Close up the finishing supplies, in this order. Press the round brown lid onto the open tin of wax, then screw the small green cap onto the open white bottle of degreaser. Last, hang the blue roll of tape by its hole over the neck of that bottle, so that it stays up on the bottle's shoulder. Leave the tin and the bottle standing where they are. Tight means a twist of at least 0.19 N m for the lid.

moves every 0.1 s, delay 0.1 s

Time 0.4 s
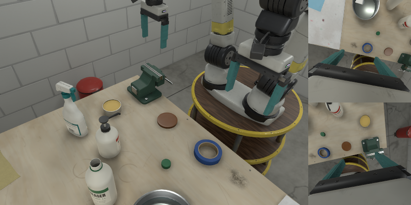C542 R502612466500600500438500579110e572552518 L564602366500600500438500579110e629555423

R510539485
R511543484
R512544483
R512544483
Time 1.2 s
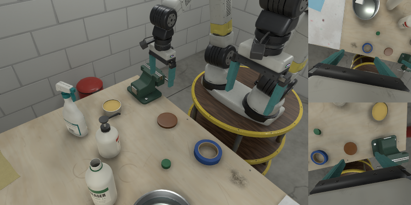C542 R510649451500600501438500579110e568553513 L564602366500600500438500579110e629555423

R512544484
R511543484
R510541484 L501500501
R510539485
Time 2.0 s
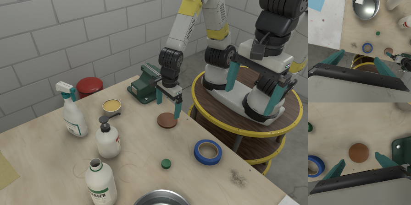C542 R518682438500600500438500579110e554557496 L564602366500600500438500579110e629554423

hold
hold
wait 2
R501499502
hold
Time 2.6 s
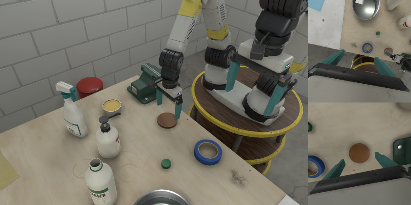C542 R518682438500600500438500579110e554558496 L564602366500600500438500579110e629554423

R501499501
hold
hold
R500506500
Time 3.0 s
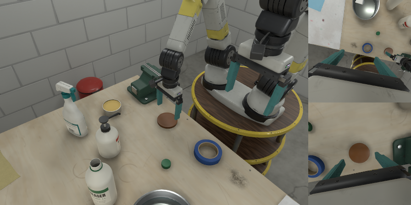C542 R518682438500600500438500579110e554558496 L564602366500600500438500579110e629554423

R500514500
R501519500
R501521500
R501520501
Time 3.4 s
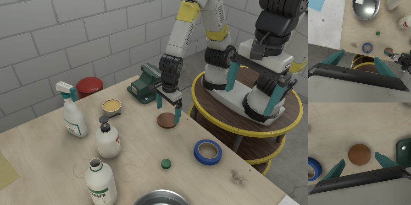C542 R518689438500600500438500579110e551559493 L564602366500600500438500579110e629554423

R500516501
R500512501
R501510501500500500460
R501507501500500500460
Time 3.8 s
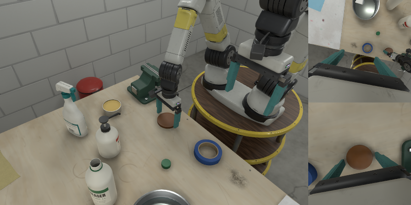C542 R518696438500600500438500579110e548561489 L564602366500600500438500579110e629554423

R500503501499500501460
R500500501499500501460
R501500500500500500490
R501500500500500500490
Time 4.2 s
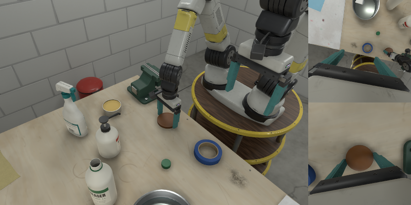C542 R518697438500600500438500579098e547562488 L564602366500600500438500579110e629554423

R501500501500500500490
hold
R500500501
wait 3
R501492501
R499483501
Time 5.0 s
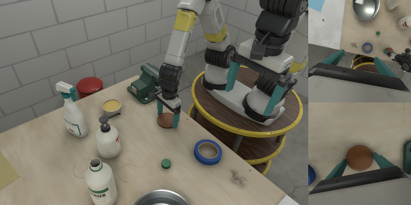C542 R518697438500600500438500579098e547562488 L564602366500600500438500579110e629554423

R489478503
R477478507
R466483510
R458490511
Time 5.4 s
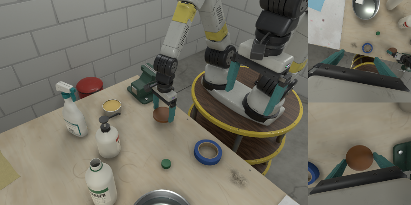C542 R511688440500600500438500579098e549560492 L564602366500600500438500579110e629554423

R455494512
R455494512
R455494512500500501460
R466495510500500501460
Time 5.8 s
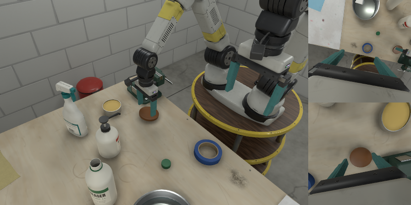C542 R491685445500600500438500579088e542563494 L564602366500600500438500579110e629554423

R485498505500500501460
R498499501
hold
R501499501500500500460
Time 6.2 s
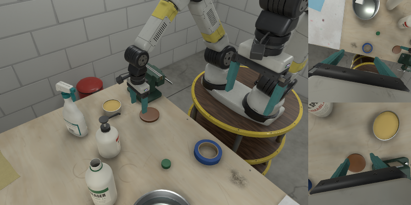C542 R484684446500600500438500578065e539565494 L564602366500600500438500579110e629554423

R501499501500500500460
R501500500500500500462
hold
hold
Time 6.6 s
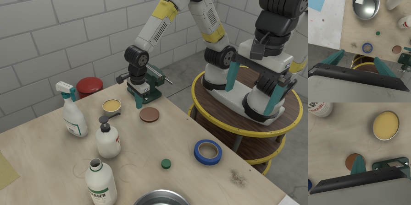C542 R484684446500600500438500578000e539565494 L564602366500600500438500579110e629554423

R507498501500500500531
R515497502500500500540
R521496502500500500540
R524496502500500500540
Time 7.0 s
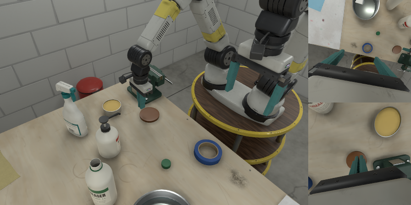C542 R488684447500600500438500578015e541564495 L564602366500600500438500579110e629554423

R521496501499500500540
R516497502499500500540
R508498501500500500540
R503499501500500499526
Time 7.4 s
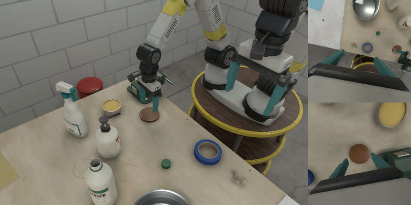C542 R496682447500600500438500579094e546561497 L564602366500600500438500579110e629554423

hold
R501500501500500500500
hold
hold
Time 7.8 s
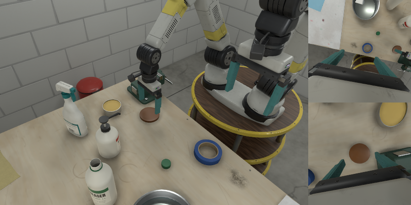C542 R497682447500600500438500578110e546561497 L564602366500600500438500579110e629554423

R500506500
R500513500
R501519501
R501521501
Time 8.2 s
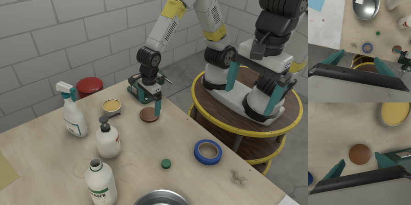C542 R496686447500600500438500578110e545562496 L564602366500600500438500579110e629554423

R501519501
R501515501
R501512500
R501511500500500500460
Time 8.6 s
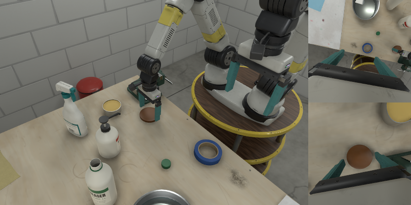C542 R496694447500600500438500578110e541564493 L564602366500600500438500579110e629554423

R500507501500500500460
R500502501500500500460
R501500501
R501500500500500500460
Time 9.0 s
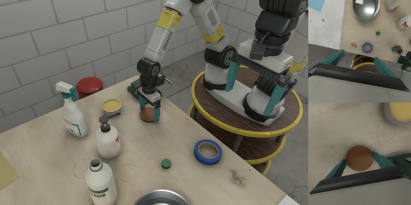C542 R496697447500600500438500579096e539565491 L564602366500600500438500579110e629554423

R501500500500500500490
R501500500500500500490
R501500501500500500490
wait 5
R501492500
R499483501
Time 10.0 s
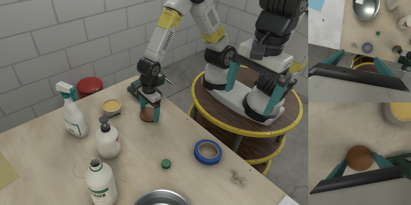C542 R496697447500600500438500579096e539565491 L564602366500600500438500579110e629554423

R490476502
R480473504
R469478506
R461484507
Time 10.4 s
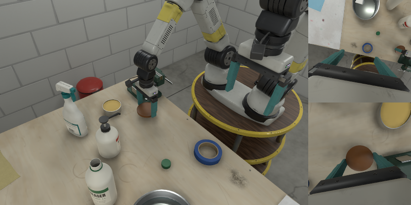C542 R492688448500600500438500579096e541563495 L564602366500600500438500579110e629554423

R460489507
R465492507500500501500
R474495506
R482498504
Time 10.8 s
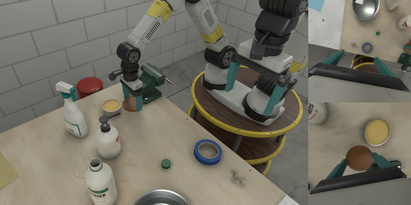C542 R475683451501600500438500578096e535567495 L564602366500600500438500579110e629554423

R491499502
hold
hold
hold
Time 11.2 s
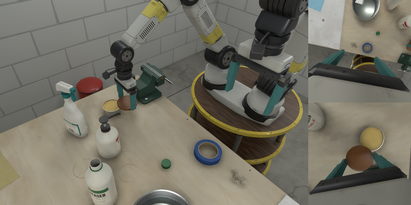C542 R470682452500600500438500578096e533569495 L564602366500600500438500579110e629554423

hold
R491500502
R480500504
R468501506
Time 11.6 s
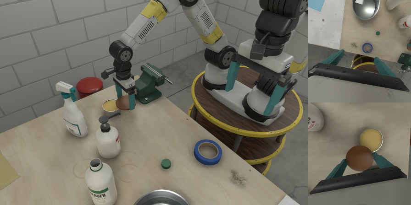C542 R467682452500600500438500578096e532569494 L564602366500600500438500579110e629554423

R462502507
R467504506500500500500
R477506505
R489509503
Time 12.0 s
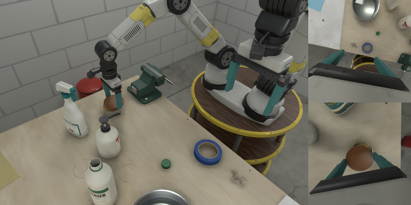C542 R452684455501600500438500578096e523576493 L564602366500600500438500579110e629554423

R497511501
R501508500
hold
hold
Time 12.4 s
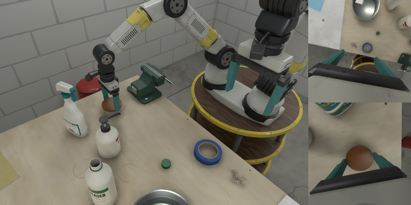C542 R450688455500600500438500578096e520579492 L564602366500600500438500579110e629554423

hold
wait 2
R500500501
R500502501
R501503500
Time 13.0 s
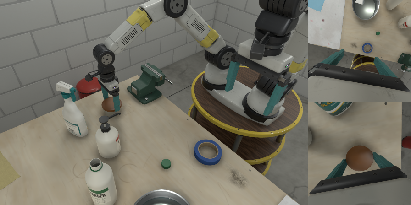C542 R450688455500600500438500578096e520579492 L564602366500600500438500579110e629554423

R501504500
R501505500
R501505501
R501505501
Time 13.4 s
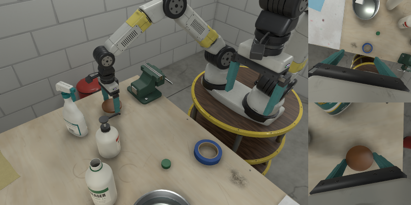C542 R450690455500600500438500578096e519580492 L564602366500600500438500579110e629554423

R501507501
R501509501
R501511501
R501511501
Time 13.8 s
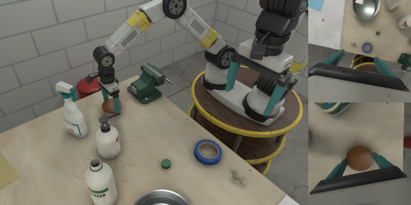C542 R450690455500600500438500578096e519581492 L564602366500600500438500579110e629554423

hold
R501507501
R501504501500500500514
R501503501
R501502501
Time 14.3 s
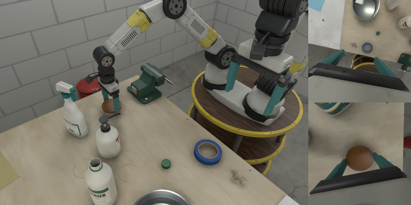C542 R450690455500600500438500578096e519581492 L564602366500600500438500579110e629555423

hold
hold
hold
R502498500
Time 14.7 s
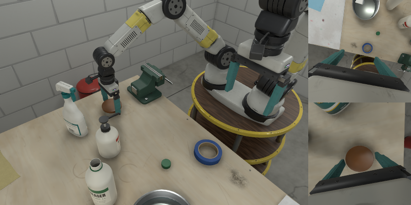C542 R450691455500600500438500578110e519581492 L564602366500600500438500579110e629554423

hold
hold
hold
R501490501
R502481499
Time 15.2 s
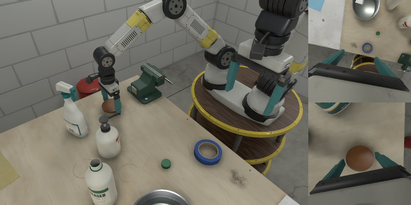C542 R450691455500600500438500578110e519580492 L564602366500600500438500579110e629554423

R507476492498498501500
R514477484495495502492
R523486474492491504500
R530496465490489505486
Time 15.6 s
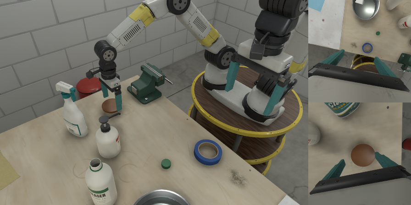C542 R453682451499600496435502576110e523576494 L564602366500600500438500579110e629554423

R534501461489488505500
R534501461489488505482
R534501461489488505500
R534501460489487505495
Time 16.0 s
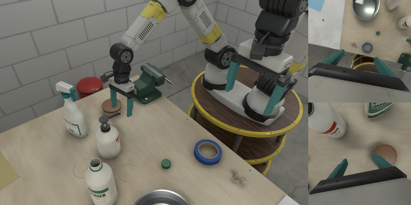C542 R467681435493598480422507563091e531570496 L564602366500600500438500579110e629554423

R534500461489487506500
R534500461488488506494
R535500461488488505500
R534500461489488505495
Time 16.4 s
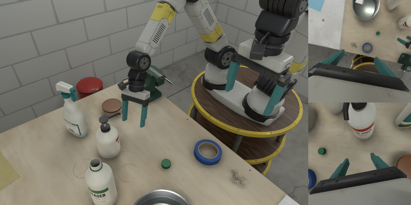C542 R481682417490592463411508545080e534567497 L564602366500600500438500579110e629554423

R534500462489488505500
R535500461488487505494
R535500461488487505500
R534500462489488505495
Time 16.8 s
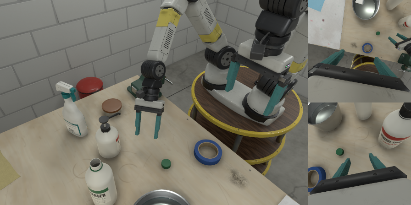C542 R496682399491584446404507526069e532569496 L564602366500600500438500579110e629554423

R533499465489489505500
R530499468490489504500
R523499476493492503500
R515499484495495502500
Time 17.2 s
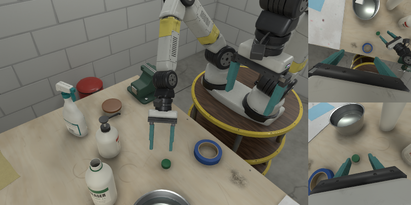C542 R510683383496574433400502508064e526574493 L564602366500600500438500579110e629554423

R509499493497497501500
R503500499
hold
hold
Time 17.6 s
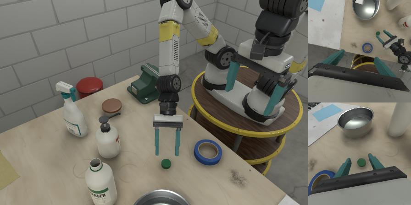C542 R514683378498571430400500503064e524576492 L564602366500600500438500579110e629554423

R500508498
R500517495499500500500
R500520495
R500518497
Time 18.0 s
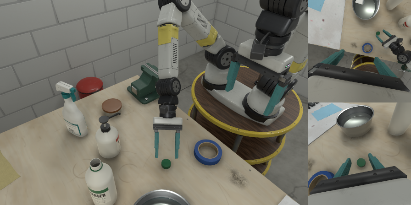C542 R514687377498571429400500503064e522578490 L564602366500600500438500579110e629554423

R501517499
R501515500500500500460
R501508501500500500460
R500503501500500501460
